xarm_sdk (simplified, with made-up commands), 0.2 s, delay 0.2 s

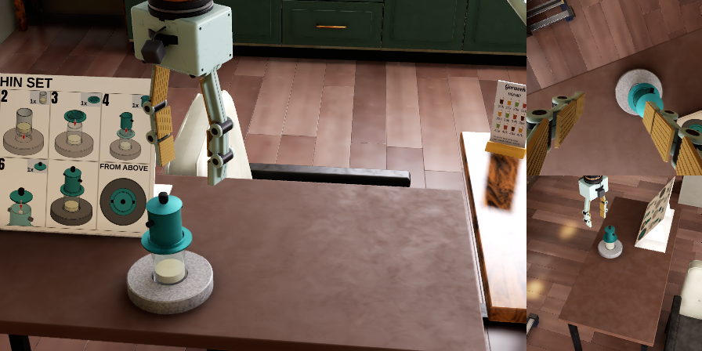R 672 684 297, 0 0 -100, 49 87 0, 90. Camera -427 448 938, 85 10 -52, 11 -99 -1
arm.set_servo_cartesian([671.7, 683.5, 296.5, -180.0, -0.1, 150.7])
arm.set_gripper_position(433)

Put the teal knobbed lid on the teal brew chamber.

finish()
